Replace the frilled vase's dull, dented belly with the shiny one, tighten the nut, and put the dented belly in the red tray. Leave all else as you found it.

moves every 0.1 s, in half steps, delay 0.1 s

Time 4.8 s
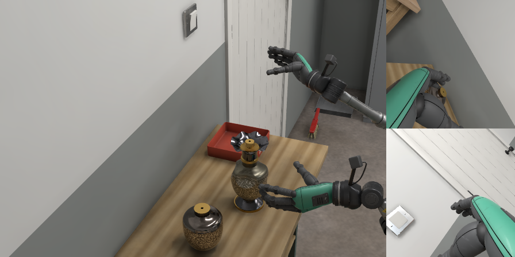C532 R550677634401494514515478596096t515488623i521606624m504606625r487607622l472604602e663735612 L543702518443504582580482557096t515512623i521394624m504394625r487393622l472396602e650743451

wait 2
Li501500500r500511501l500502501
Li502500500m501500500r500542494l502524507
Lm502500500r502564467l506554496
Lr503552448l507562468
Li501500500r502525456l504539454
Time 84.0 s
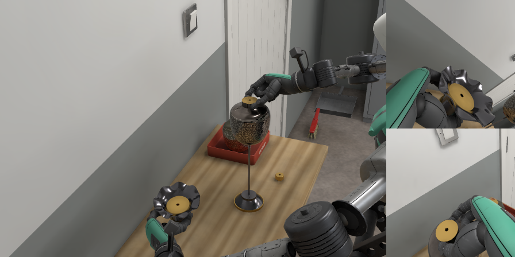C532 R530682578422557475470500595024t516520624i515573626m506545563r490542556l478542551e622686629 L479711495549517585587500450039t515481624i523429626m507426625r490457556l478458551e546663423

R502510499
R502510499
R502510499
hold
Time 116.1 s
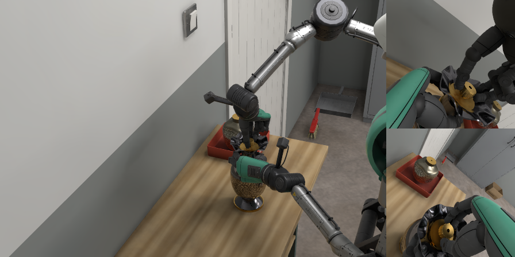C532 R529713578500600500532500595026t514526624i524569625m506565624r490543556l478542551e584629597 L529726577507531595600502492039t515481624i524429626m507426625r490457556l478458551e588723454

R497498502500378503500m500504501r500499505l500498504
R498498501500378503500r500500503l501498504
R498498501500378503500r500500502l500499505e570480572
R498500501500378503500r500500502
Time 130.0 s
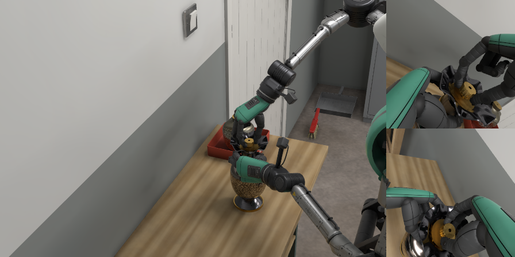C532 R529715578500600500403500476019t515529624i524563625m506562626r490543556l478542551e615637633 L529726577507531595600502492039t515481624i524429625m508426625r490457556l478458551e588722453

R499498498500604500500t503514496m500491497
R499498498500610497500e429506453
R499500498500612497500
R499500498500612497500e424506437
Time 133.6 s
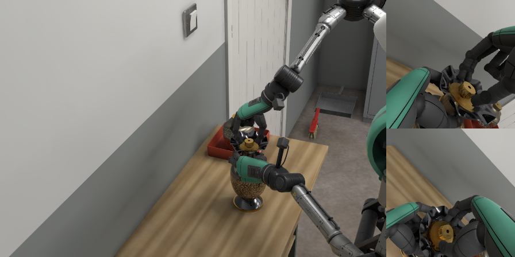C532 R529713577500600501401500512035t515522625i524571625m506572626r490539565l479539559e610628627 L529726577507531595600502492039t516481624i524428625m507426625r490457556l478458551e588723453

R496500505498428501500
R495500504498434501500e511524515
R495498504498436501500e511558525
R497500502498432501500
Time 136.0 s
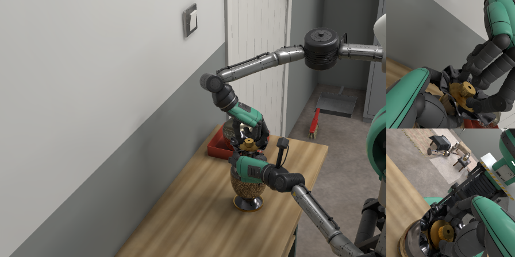C532 R529714578500600500599500488032t515523625i524570625m506570626r490540566l479539559e581653599 L529726577507531595600502492039t516481624i524428625m507426625r490457556l478458551e588723453

Rt500506498i499499499m500498498
R500502500500516500500t501515495i498498498m500497497r500500497l500501498e502496506
R498502501500542500500t502524491i498493497m499493495l501500497
R500500503502570499500i498491497m499491496r500500497l501500497
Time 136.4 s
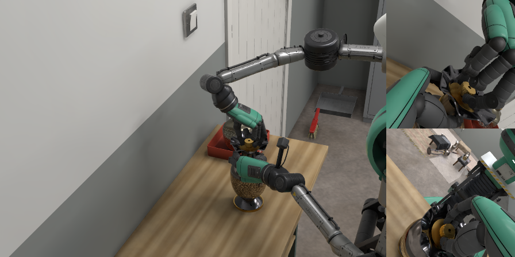C532 R528715578500600500599500485021t515529624i524565625m506564625r490540565l479539559e581654599 L529726577507531595600502492039t516481624i524428625m507426625r490457556l478458551e588723453

R501500502500592497500t503524492i499488497m499489496r500500497l501500497e534508560
R501498502499606498500m500489496r500500497
R500498500499612498500r500500497l500500498e562498588
R498498501499612498500r500500497l500500498
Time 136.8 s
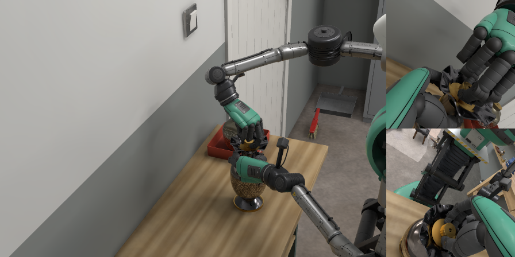C532 R528715578500600501574501432018t514530624i524564625m505563624r490540561l479539555e586655609 L529726577507531595600502492039t516481624i524428625m507426625r490457556l478458551e588723453

R498498501499612498500e579490584
R498498501500612500500
R498496501500612500500r499501498l500501499e584476567
R498496501498610501500
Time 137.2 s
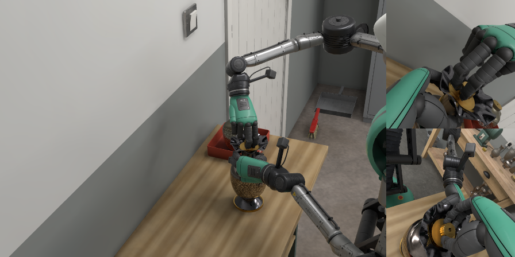C532 R529715578501600501505501400018t515531624i525564625m506563625r491540559l479539553e601653626 L529726577507531595600502492039t516481624i524428625m507426625r490457556l478458551e588723453

R498498501498608501500e564448537
R497498500498596501500i497488496r500501499l500501499e543432518
R497498500498580501500
R497498500497568500500
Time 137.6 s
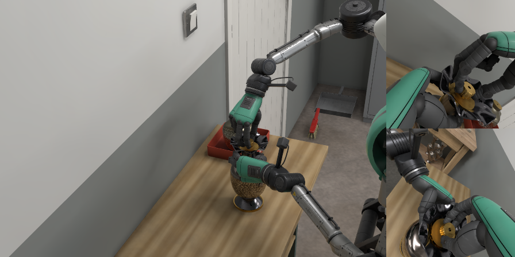C532 R529715578500600501436501423018t515531624i524564625m506563625r490541557l478540552e613643634 L529726577507531595600502492039t516481624i524428625m507426625r490457556l478458551e588723453

R497498500499564498500r500501499l500501499e503452490
R497500500499566498500e499484496
R497500500500568500500e499522506
R498498501500570500500e493536508
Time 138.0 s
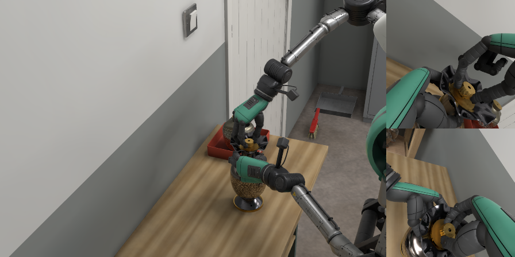C532 R529715578500600500408500460018t515531624i524564625m506563625r490542556l478542551e615635632 L529726577507531595600502492039t516481624i524428625m507426625r490457556l478458551e588723453

R497498502502584499500
R497500502500600497500
R497500500500608500500e435504458
R498500501500610500500
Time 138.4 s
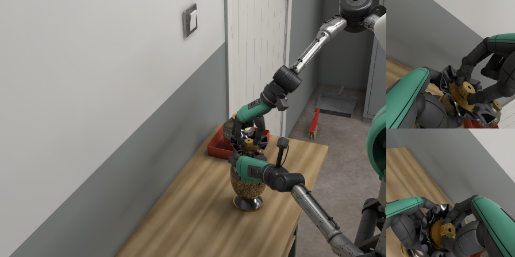C532 R529715578501600500401501517018t515530624i524564625m506563625r490542556l478542551e610640631 L529726577507531595600502492039t516481624i524428625m507426625r490457556l478458551e588723453

R498500501500612497500e424506439
R498502501500612497500e424502429
R498502501500612497500
R500502500500612497500e440518432
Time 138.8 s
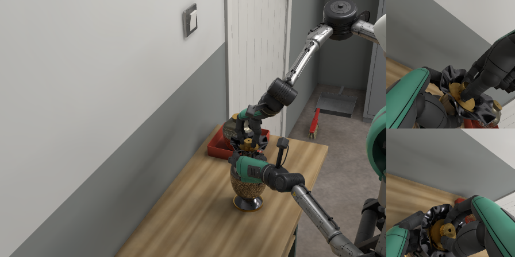C532 R528715578499600499441500581018t515530624i524564625m506563625r490542556l478542551e596641620 L529726577507531595600502492039t516481624i524428625m507426625r490457556l478458551e588723454

R501502502499612496500
R501502502499612496500e456530440
R503504500499610496500e465514442
R504504499499608496500t507522492i498490496m500490496r500501500e468492439
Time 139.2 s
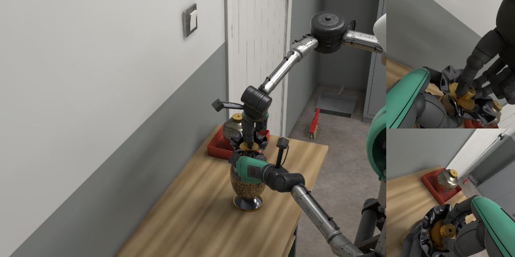C532 R528715578499600500516500599018t511530624i524563625m506564625r490542556l478542551e585646607 L529726577507531595600502492039t516481624i524428625m507426625r490457556l478458551e588723454

R503502498500590497500t507523492e477482448
R502504496500568497500t506524491i498489496e484462447
R500504497499548498500e487442442
R500502500497528500500i498487496e494454462
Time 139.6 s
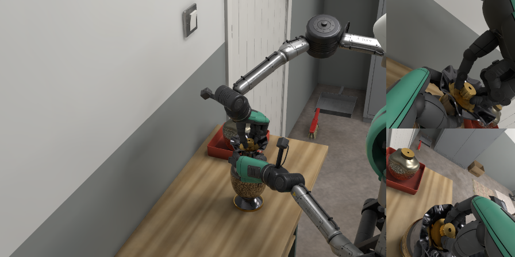C532 R529715578500600501572499570019t515530624i524564625m507563625r490543556l478542551e580642596 L529726577507531595600502492039t516481624i524428625m507426625r490457556l478458551e588723454

hold
hold
hold
R502502499500494500500t502516495i498491498m499493498
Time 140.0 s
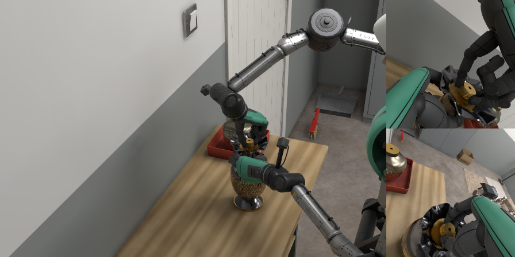C532 R528715578500600500580500560018t516531624i524564625m507563625r490543556l478542551e579636591 L529726577507531595600502492039t516481624i524428625m507426625r490457556l478458551e588723453

R502502499500488500500t500505499i499497500m500498500
R500502500500484500500t500499500i500501500m500501500e500502510
R500500500500478500500t499499500m501502500 Lt498471492
R500496500498452501500t499499500i500502500m500502500
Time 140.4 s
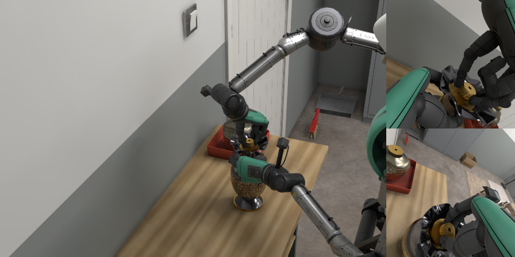C532 R529714578500600500576500565020t517529624i524566625m506564625r490543556l478542551e580636591 L529726577507531595600502492039t516481624i524428625m507426625r490457556l478458551e588723453

R500490500498424501500t499498500i500502500m500503500
R498490501498404501500t499493500i500506500m500506500r500499502l500499501e526466538
R498494501501398502500m500506500r500500504l500498504e527486554
R498500501501408502500i500503500r500499504l501497504e528504562 L500510500
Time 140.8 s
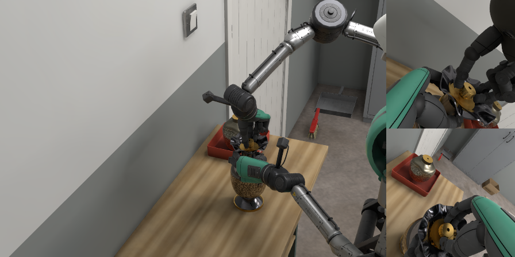C532 R529713578500600500539500592027t516526624i524569625m507568625r490543556l478542551e583631596 L529726577507531595600502492039t516481624i524428625m507426625r490457556l478458551e588723453

R500504500501428502500r500498506l501499505e525518558
R500504500500460500500r500498505
Rr500499505l500500502
Rr500500502l500500502
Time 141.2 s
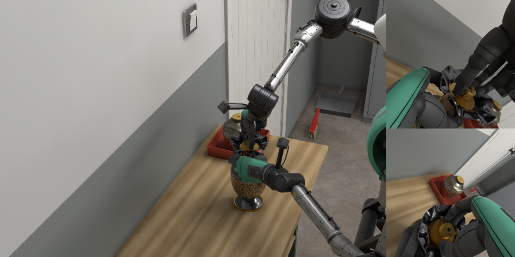C532 R529714578500600500488500599036t515521624i524572625m507572625r490540563l479539556e587633606 L529726577507531595600502492039t516481624i524428625m507426625r490457556l478458551e588723453

Rr500500502
R498500501498500501500t500503500i500498500m500497500l501500502
R498504504t500509500i500492500m500492500
R499508506t500512500i500489500m500488500
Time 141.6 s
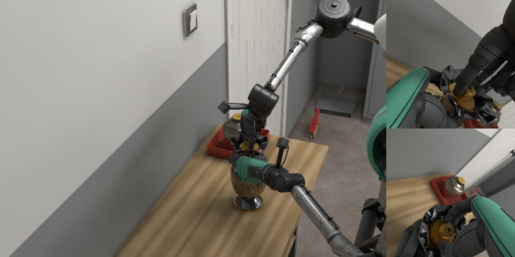C532 R529714578500600500487500599035t515522624i524571625m507572625r490540566l479539558e588633607 L529726577507531595600502492039t516481624i524428625m507426625r490457556l478458551e588723454

R499508506t500503500i499499500m500499500
R500504503500504500500t501510497i499497499m500497498r500500498l500500499
R500504500502518499500t502520493i498494497m499494496r500500497l500500497
R498502501502534499500t502526491i499489497m499489496
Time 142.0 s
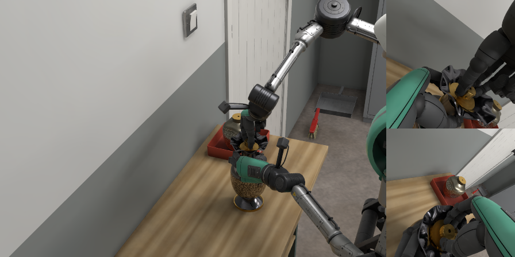C532 R529715578500600499488500599023t515527625i524565625m507565625r490540566l479539559e588633607 L529726577507531595600502492039t516481624i524428625m507426625r490457556l478458551e588723454

R500502503502552499500t503524492r500500497
R501502504500564500500i499489497m500489496r500500497l501501498
R502502503499570498500t505524492i498491497l501501498
R500502503499572498500r500500497l500501498e483522473
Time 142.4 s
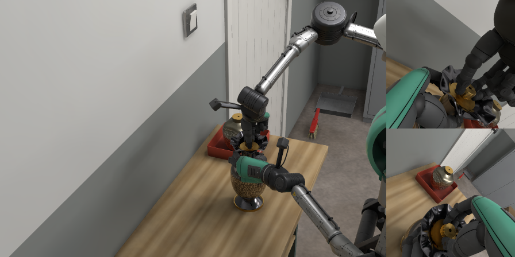C532 R528715578499600500520500598018t512530624i524562625m506564624r491540562l479540556e584637603 L529726577507531595600502492039t516481624i524428625m507426625r490457556l478458551e588723454

R501502502500572497500t509524492l500500498
R503502500500570497500t512523492m499489496r500500497l500500498
R503502498500560497500t515523492l500501498e489500471
R502502499499548498500e489460454
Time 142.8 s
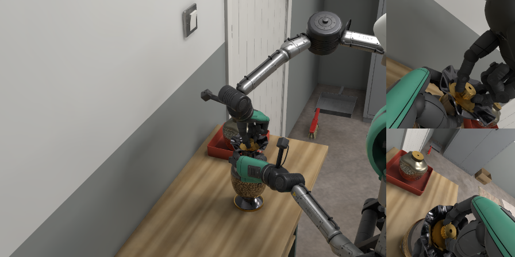C532 R529715578500600500564500577017t507531623i524562624m507564624r491540559l479540553e581642598 L529726577507531595600502492039t515481624i524428625m507426625r490457556l478458551e588722453

R497500502500530500500t516522492i498489497r499501498l500501499e493456460
hold
hold
Rt517522492i496488496r500502499
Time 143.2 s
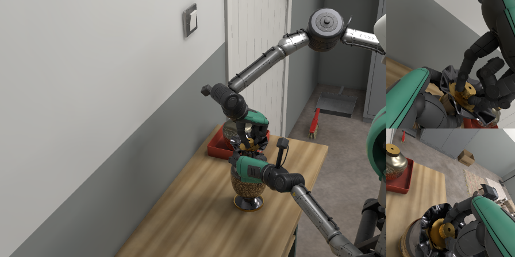C532 R529715578500600500579500561015t508533623i525564625m506561624r490541557l479541552e580636591 L529726577508531595600502491039t515481624i525428625m507426625r490457556l478458551e587723454

R498500501500500500500
Rt519522492i496487496m499493497l500500499
hold
hold
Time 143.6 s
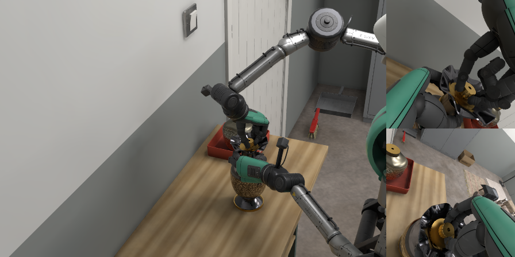C532 R529715578500600500579500562014t510533623i523565625m506559623r490542556l478542551e580636591 L529726577508531595600502491039t515480624i525428625m507425625r490457556l478458551e587723453

Ri498484494m500500499
Rt514520492m500501500 Lt499474493i498513497
R496502508500500500500t507510497i499492498 Lt499487498i499506499m500508498
R494500509501496502500t500499500i500500501m500499500 Lt499500500i500499500m500500501
R494500509501492502500i500501500m500501500e500502507 L499508496t500501500m500499500
